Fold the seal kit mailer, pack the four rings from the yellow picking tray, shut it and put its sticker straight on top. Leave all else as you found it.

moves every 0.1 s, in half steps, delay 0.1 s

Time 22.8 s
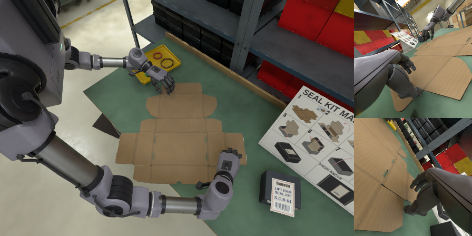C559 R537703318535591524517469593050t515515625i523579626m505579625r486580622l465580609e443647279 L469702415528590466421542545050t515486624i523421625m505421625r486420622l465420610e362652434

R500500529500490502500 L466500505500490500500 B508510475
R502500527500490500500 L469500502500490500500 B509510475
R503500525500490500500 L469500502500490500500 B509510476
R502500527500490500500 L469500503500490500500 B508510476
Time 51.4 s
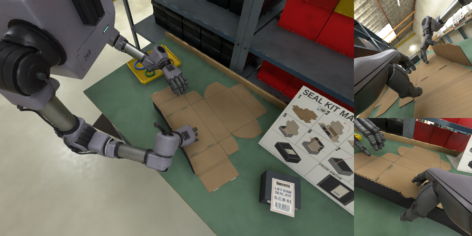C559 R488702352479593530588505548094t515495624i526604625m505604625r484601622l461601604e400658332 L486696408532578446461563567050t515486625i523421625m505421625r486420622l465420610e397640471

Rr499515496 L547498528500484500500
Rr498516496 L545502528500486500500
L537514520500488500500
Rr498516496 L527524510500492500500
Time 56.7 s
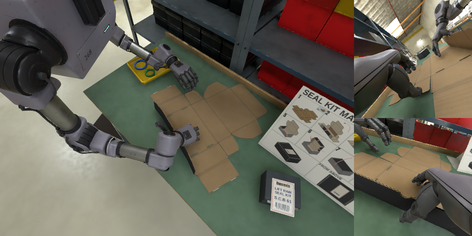C559 R490703353479593530587504548095t516494624i526604625m505604625r484603622l461601604e401658332 L498696415541575447454566559050t515485624i523421625m505421625r486420622l465420610e400643471

L496526499
Rt499500500 L499528496
L499522496
Rr501485503 L499514494
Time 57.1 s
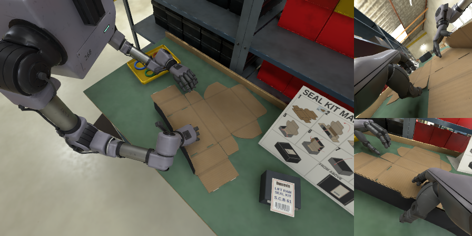C559 R490703353479593530587504548095t516494624i526604625m505604625r484604622l461601604e401658332 L498700415544571444457571556050t515485624i523421625m505421625r486420622l465420610e402645467

L503506486
L506504481
R484520501 L506504481t500504500
Rr501486503 L506500483t500503501
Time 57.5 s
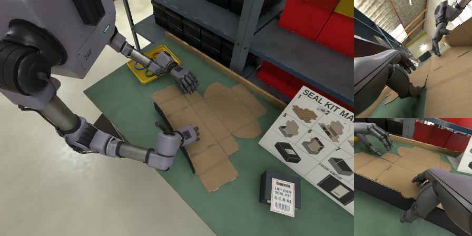C559 R490703353480593530588504548095t515494624i526604625m505604625r484604622l461601604e401658332 L499701413543571444457570556048t515484624i523421625m505421625r486420622l465420610e403646466

L505496487t501503501
R485520501 L502496492
R485520503 L501494494t502498501
Rr501488502 L499490494t503496501
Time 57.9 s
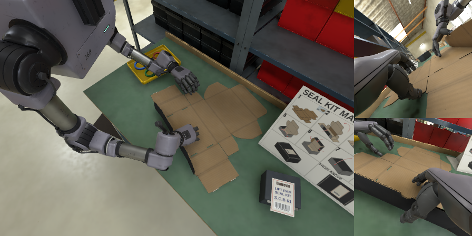C559 R490703353480593530588504548095t515494624i526604625m505604625r484603622l461601604e400658332 L500700411543572445456570557055t513491624i523421625m505421625r486420622l465420610e403646465

L499488494498500500500t503494500
R485520503 L499488494502500502500t503491500
Rr501489502 L501488494503500503500t504489500
Rt501500500 L503484488507500506500t504488500
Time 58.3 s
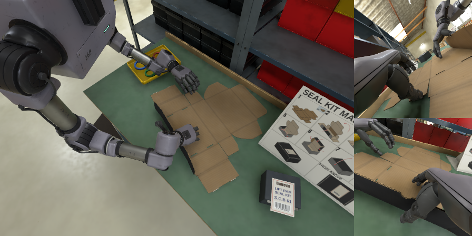C559 R490703353480593530588504548095t515494624i526604625m505604625r484603622l461601604e400658332 L501697410542573446456568558058t513493625i523421625m505421625r486420622l465420610e402645467

Rr501490503 L505480485510500510500t504486499
L508476483512500511500t505485499
R485520501 L508476481512500511500t506483499
R486520499 L509476479510500510500t506483499
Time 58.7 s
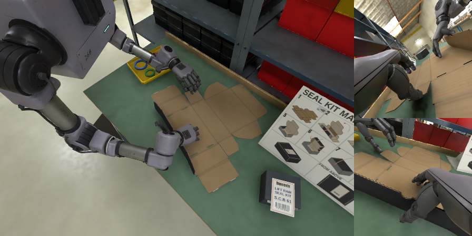C559 R490703353480593530588504547095t516494624i526604625m505604625r484603622l461601604e400658332 L501694409537580452452560564056t513492624i523421625m505421625r486420622l465420610e403644470

Rr501491502 L509478477510500510500t506483499
L508486483507498506500t506484498
Lt506485498
Rt499500500 L500502492
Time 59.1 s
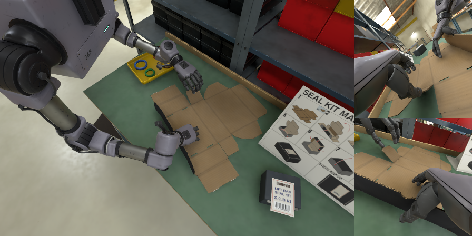C559 R490703353480593530588504547095t516494624i526604625m505604625r484603622l461601604e400658332 L503689407532586461448551569050t515486624i523421625m505421625r486420622l465420610e407644475

Rr501491502
Rr501492502 Lt504492500
hold
Lt504496501
